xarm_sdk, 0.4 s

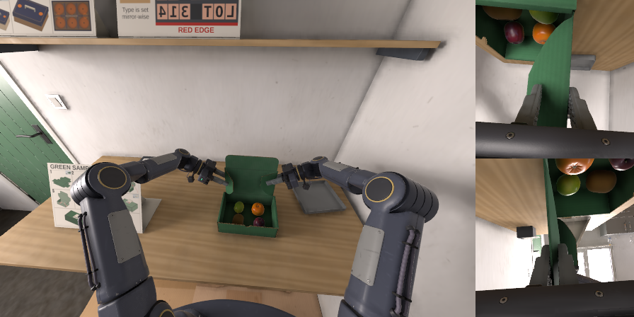R 578 -78 1031, -2 89 -46, -100 -2 0, 8. L 567 117 1031, 0 -87 -48, 100 -1 0, 32. Base. Camera 54 17 1557, 79 7 -61, 10 -100 1
right.set_servo_cartesian([578.2, -78.3, 1031.1, 179.9, 62.4, -89.0])
right.set_gripper_position(61)
left.set_servo_cartesian([566.6, 116.9, 1031.4, -180.0, 61.0, 89.7])
left.set_gripper_position(249)
base.move(0.0, 0.0, 0.0)

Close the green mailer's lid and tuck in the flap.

right.set_servo_cartesian([578.9, -76.4, 1030.7, 179.8, 62.3, -89.6])
right.set_gripper_position(3)
left.set_servo_cartesian([575.7, 101.4, 1030.6, -180.4, 62.0, 89.7])
left.set_gripper_position(80)
base.move(-0.3, 0.1, 0.0)
